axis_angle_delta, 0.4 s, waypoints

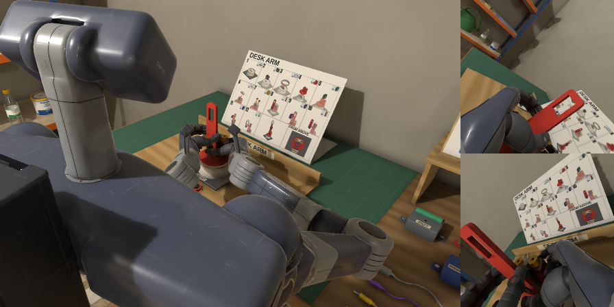R 569 90 107, 26 90 -35, 96 -28 -1, 48, tips 15 4 125, 15 90 126, 6 43 74, -10 40 66, -22 40 60. L 546 108 157, 95 -29 -11, -29 -96 2, 35, tips 16 -21 124, 24 -70 125, 7 -71 125, -10 -43 56, -22 -42 51. Base. Camera -221 -310 657, 76 35 -55, 43 -90 3

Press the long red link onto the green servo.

right position: 0.0 0.0 0.0; gripper: 4.7; thumb: 0.0 0.0 0.0; index: 0.0 0.0 0.0; middle: 0.0 0.0 0.0; ring: 0.1 0.0 0.0; little: 0.1 0.0 0.0
left position: 0.1 0.0 0.0; rotation: -0.09 -1.00 0.00 1.5; gripper: 2.0; thumb: 0.1 -1.8 -0.4; index: -0.1 0.8 -0.2; middle: -0.1 0.9 -0.3; ring: 0.0 0.0 0.0; little: 0.0 0.0 0.0
base: 0.0 0.0 0.0
